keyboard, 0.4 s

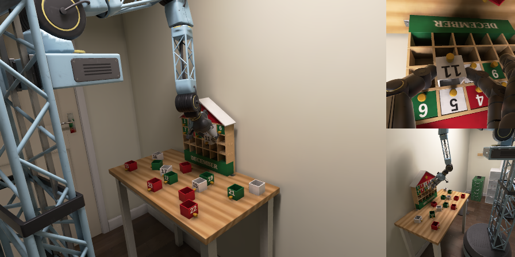R 54 353 1167, 32 75 57, -73 -19 66, 46, tips 0 -36 176, 30 95 176, 0 33 178, -30 95 176. Camera 562, -2 25 97, 100 7 0

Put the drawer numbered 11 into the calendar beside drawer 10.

> d4 r1 w6 k1 e2 j1 x14
